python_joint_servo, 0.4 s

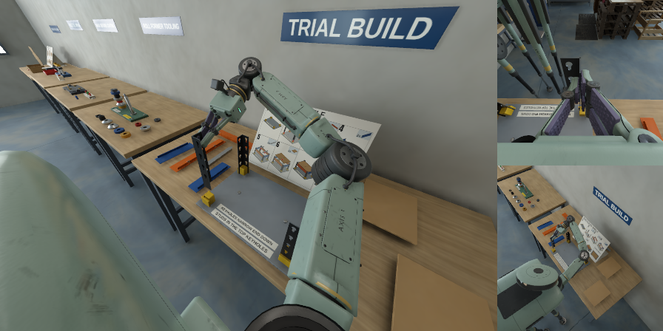R joints -5 99 -70 73 -22 109 -75, 457 384 264, -86 0 -51, 0 100 -1, 2. Torso joints 616. Base. Head 37 40. Camera 223 53 504, 61 46 -65, 61 -79 0
arm.servo_j([-0.079, 1.735, -1.224, 1.276, -0.390, 1.906, -1.314])
arm.gripper.move(0.002)
torso.move(0.616)
base.move(0.000, 0.000, 0.000)
head.move(0.653, 0.705)

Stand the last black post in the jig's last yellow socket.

arm.servo_j([-0.122, 1.688, -1.283, 1.255, -0.446, 1.874, -1.372])
arm.gripper.move(0.000)
base.move(0.000, 0.000, -0.001)
